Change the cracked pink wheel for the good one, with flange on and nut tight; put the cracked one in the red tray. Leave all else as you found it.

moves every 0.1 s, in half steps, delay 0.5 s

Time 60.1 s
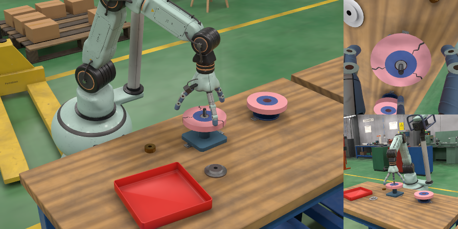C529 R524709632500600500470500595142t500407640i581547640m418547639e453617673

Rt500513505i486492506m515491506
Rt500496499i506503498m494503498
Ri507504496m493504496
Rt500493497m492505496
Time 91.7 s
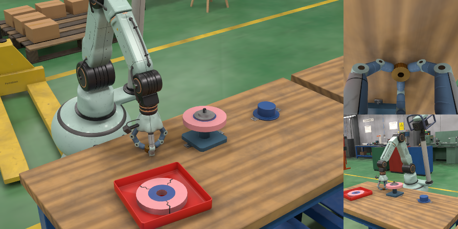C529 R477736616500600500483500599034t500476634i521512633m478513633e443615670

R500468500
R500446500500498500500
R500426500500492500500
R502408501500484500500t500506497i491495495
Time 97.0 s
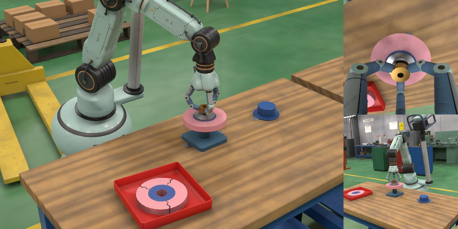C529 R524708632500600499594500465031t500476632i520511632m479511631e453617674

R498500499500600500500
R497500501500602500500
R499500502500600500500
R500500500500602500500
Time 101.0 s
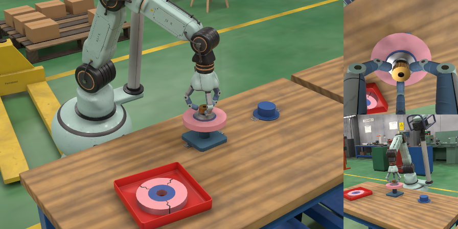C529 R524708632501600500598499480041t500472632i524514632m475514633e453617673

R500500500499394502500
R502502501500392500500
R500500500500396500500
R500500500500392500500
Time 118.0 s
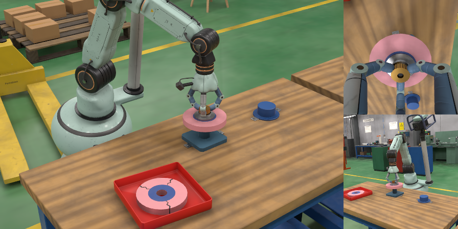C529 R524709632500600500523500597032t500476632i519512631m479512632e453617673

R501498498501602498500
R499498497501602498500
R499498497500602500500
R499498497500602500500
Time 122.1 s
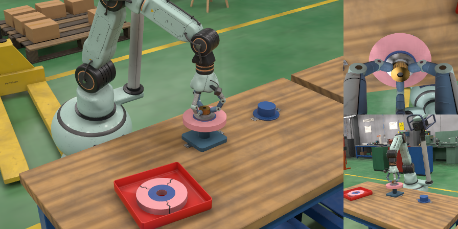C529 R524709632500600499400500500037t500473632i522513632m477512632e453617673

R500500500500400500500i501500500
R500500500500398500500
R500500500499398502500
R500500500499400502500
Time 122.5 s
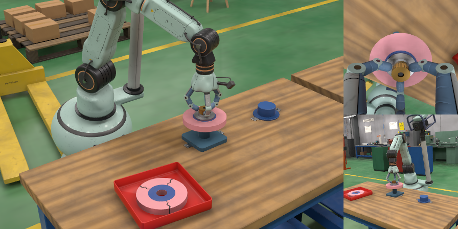C529 R524709632501600499428500431040t500471632i523514632m476513632e453617673

R500500500502406501500
R500500500502442501500
R501500498500480500500
hold
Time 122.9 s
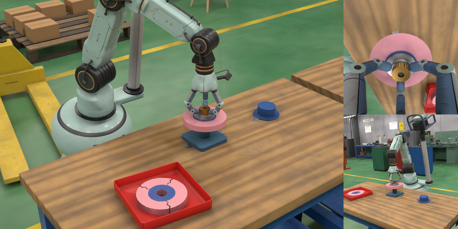C529 R524709632501600500498500400041t500471632i524514632m476514633e453617674

hold
R500500500500502500500t500506500i496498500m504498500
R500500500500504500500
R500500500500508500500i496498500m504498500
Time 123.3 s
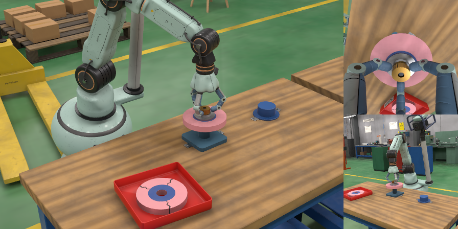C529 R524709632500600500557500418041t500471632i524514632m476514633e453617673

R500500500500516500500t500499500i499500500m501500500
R500500500500538500500t500508495i488493492m512493492
R500500500500558500500t500517489i477487482m522487482
R500500500500570500500t500522485i472484475m527483475
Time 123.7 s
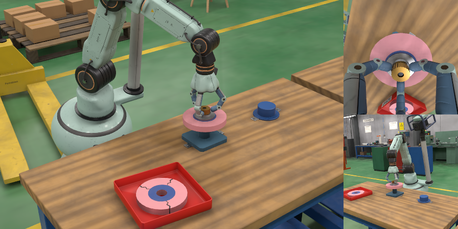C529 R524709632500600500559500419039t500472632i524514632m476514633e453617673

R500498500500570500500m526483477
R500498500498564499500m525483477
R500498500498560499500i471486476
R500498500500556500500m524482477
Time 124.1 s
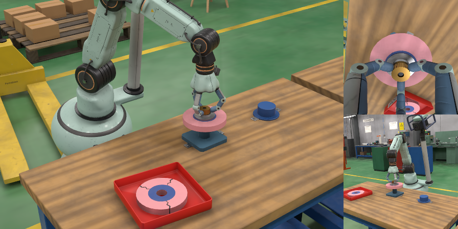C529 R524709632500600500545500411034t500475632i522512632m479513632e453617673

R500498500500554500500
R501498498498554499500
R501498498498554499500
R501498498500554500500
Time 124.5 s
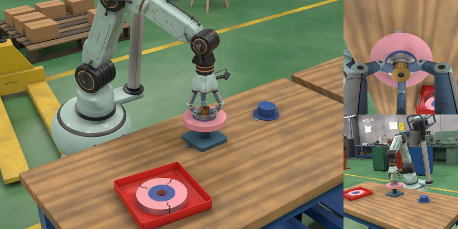C529 R524709632500600500496500400031t500476632i522511632m482513631e453617673

R501498498500556500500
R501498498499554502500
R501498498499556502500
R501498498498556499500
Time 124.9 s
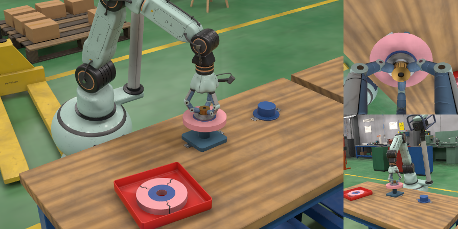C529 R524709632501600500455500411031t500476632i522511632m482513632e453617673

R501498498498556499500i471487476m524481477
R499498497500554500500
R499498497500554500500
R499498497499554502500
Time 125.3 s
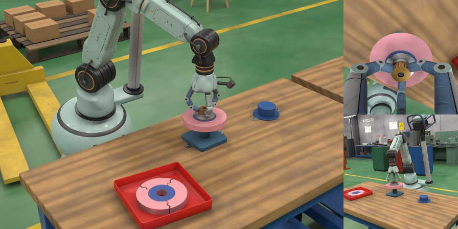C529 R524709632500600500423500437031t500476632i522511632m481513632e453617673

R499498497499556502500
R499498497500556500500
R498498499500552500500i471487475m524480476
R498498499499530502500
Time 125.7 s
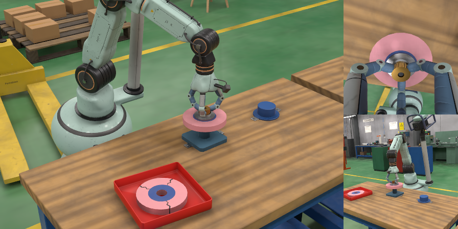C529 R524709632501600500403501474031t500476632i522511632m481513632e453617673

R498498499499510502500
hold
hold
R498498499500496500500t500511494i483493490m514489490
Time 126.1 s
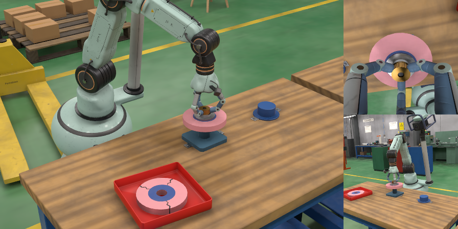C529 R524709632501600500401501516031t500476632i521511632m481513632e453617673

R498498499500492500500t500501500i499500500m501500500
R498498499499480502500t500498500i502501500m499501500
R498498499499462502500t500496500i504502500m497502500
R500500500500434500500m498502499
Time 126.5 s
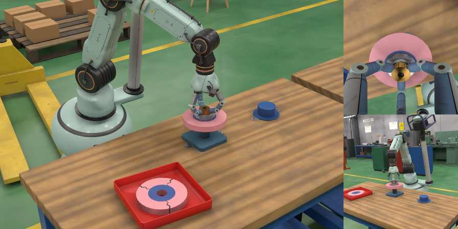C529 R524709632500600500405500530031t500476632i521511632m481513632e453617673

R500500500500412500500t500498499
R500500500500400500500m499501500
R500500500500398500500t500499500m499500500
R500500500500398500500m499500501
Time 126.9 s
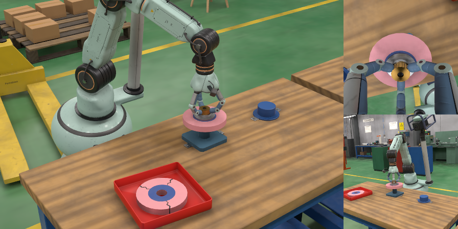C529 R524709632500600500403500523034t500475633i522512633m479513633e453617673

R500500500500400500500t500500501
R500500500500398500500i500501500m499500500
R500500500500400500500m499500500
R500500500500398500500
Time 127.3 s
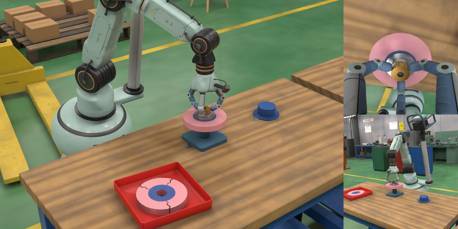C529 R524709632500600500407500463040t500472632i525513632m477514632e453617673

R502500501500398500500
R502500501500398500500
R500500500499406502500
R500500500499442502500
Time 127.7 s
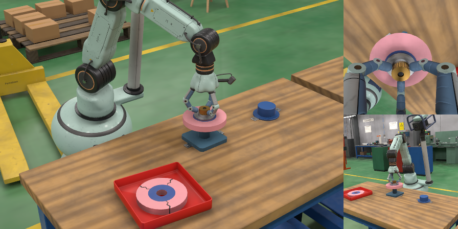C529 R524709632501600499460500408041t500471632i525514632m476514633e453617673

R500500500502478501500
hold
hold
R500500500500502500500t500505500i496498500m504497500
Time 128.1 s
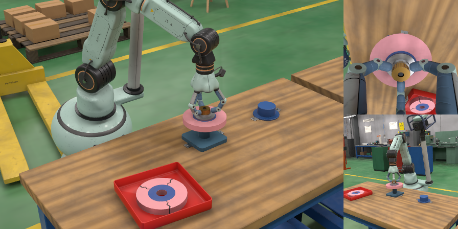C529 R524709632501600499536499407041t500472633i525514632m475514633e453617674

R500500500500504500500
R500500500500508500500t500505500i496498500m504497500
R500500500500516500500t500498500i496497500m501500500
R500500500500538500500t500507496i489494494m511493493
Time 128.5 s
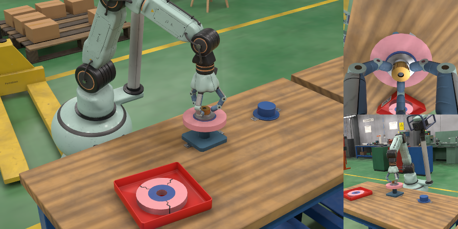C529 R524709632500600500559500420041t500472633i525514632m475514633e453617673

R500500500500560500500t500516490i479488484m522487483
R500500500500572500500t500521486i474486477m526484477
R500498500498572499500t500516490i478489483m521486483
R500498500498566499500t500517489i476489482m522485482
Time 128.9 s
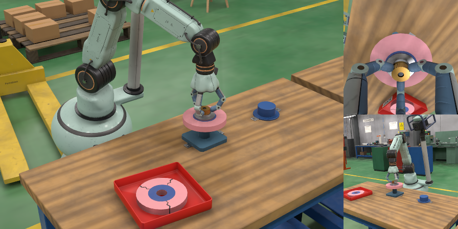C529 R524709632500600500557500418035t500475633i522513633m478513633e453617673

R500498500500558500500t500519488i474488479m524483479
R500498500500556500500t500521486i471486476m526482476
R500498500500558500500i471487475m525481476
R502498501500556500500
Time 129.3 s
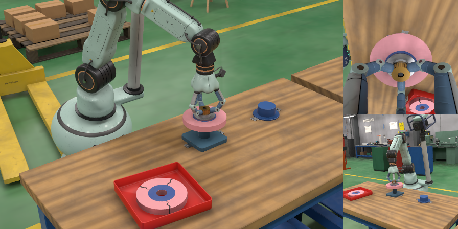C529 R524709632500600500521500402032t500476632i522511632m480513632e453617673

R502498501500554500500t500521485i470488474
R502498501500542500500
R500498500500528500500
R500498500500522500500
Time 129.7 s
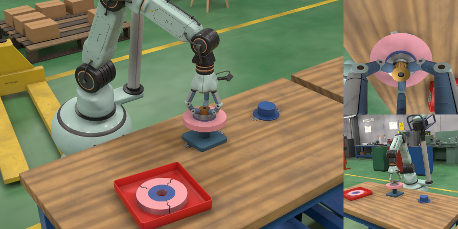C529 R524709632500600500475500403032t500476632i522510632m481514632e453617673

R500498500499520502500
R500498500500518500500i472487475m526481475
R499498502500520500500
R499498502498534499500
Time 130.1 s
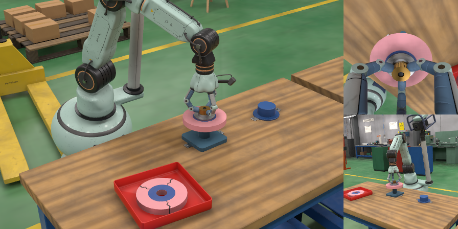C529 R524709632501600500442500419032t500476632i522510632m481514632e453617673

R499498502498548499500
R499498502500554500500
R499498502500556500500
R500498500500558500500i470489474m524479475
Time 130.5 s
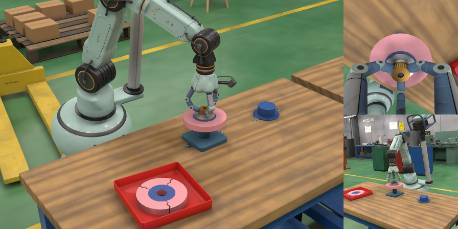C529 R524709632500600500430500428032t500476632i520512632m479512632e453617673

R500498500500554500500
R500498500500542500500i467493474m521475475
R500498500498530499500i467495475m520473475
R500500500500500500500i465497475m518472475
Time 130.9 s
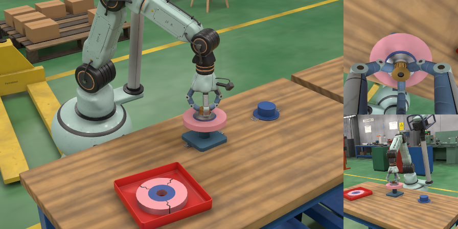C529 R524709632500600500411500454032t500476632i522510632m481514632e453617673

hold
Ri465499474m519471474
hold
Ri466499475m519470474
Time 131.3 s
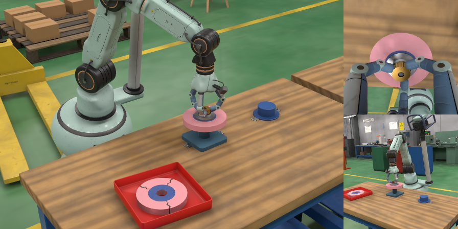C529 R524709632500600500401500488033t500477632i525505632m485518632e453617673

Rt500520487m520471474
Rt500510494i482495489m514485488
R499498502t500499500i500499500m501500500
R499496502t500498500i502500500m498501500
R502494501499502502500t500496500i504502500m496502500
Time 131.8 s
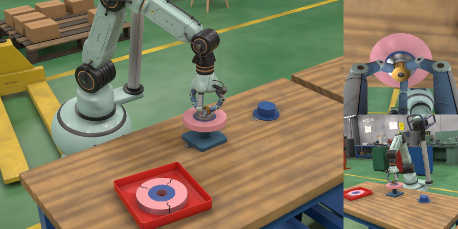C529 R524709632500600500401500487032t500477632i524506632m483517632e453617673

R500482500t500491501i508508504m488504504
R500466500t500487509i521515515m476508515
R499444502t500470514i526521514m470512514
R496424503t500469511i525520508m471512508
R487414509t500463506i525519502m472513503
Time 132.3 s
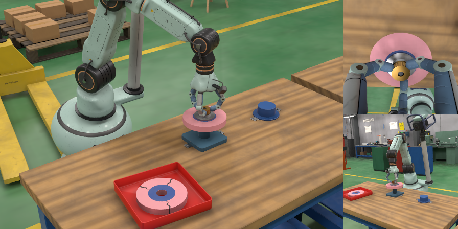C529 R524709632500600500401500488036t500474633i526506633m483518632e453617673

R471412519t500473501i520515500m476512500
R452426532t500482499m484508499
R436442543i505504499
R431460547
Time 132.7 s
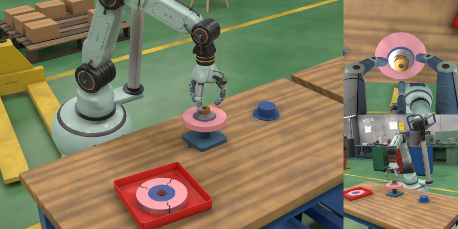C529 R524699632500600500401500488086t500452644i548523647m457528646e451616675

R434472546t500499500
R448484535
R465490523
R481494513
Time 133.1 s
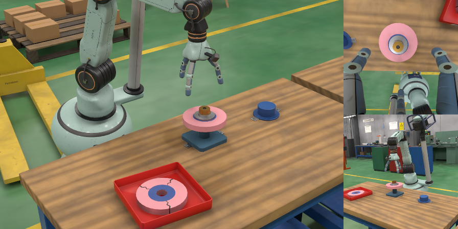C529 R516682638500600500401500488142t500420647i571541647m430541647e442612680

hold
hold
hold
R500500500
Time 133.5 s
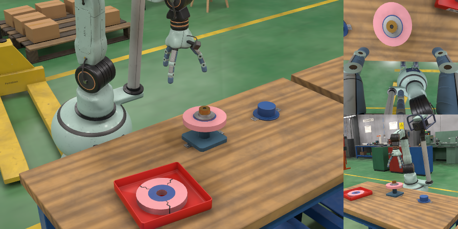C529 R503676647500600499401500488142t500418646i571541647m429541646e428609688

hold
hold
hold
hold
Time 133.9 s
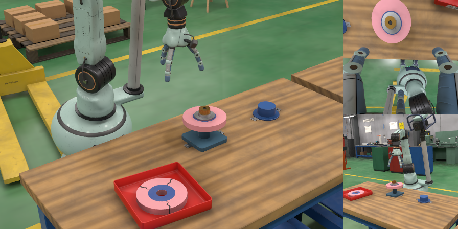C529 R501676648500600500401500488142t500418646i571541647m429541646e425609689

hold
hold
hold
hold
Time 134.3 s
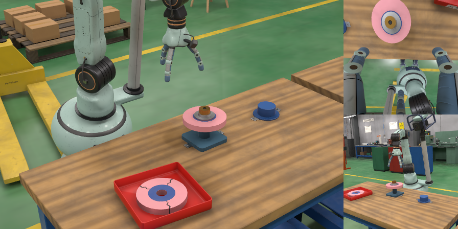C529 R501676648500600500401500488142t500418646i571541647m429541646e425609689

hold
hold
hold
hold
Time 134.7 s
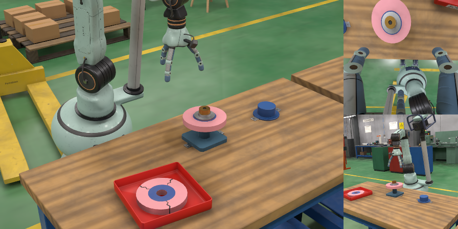C529 R501676648500600500401500488142t500418646i571541647m429541646e425609689

done
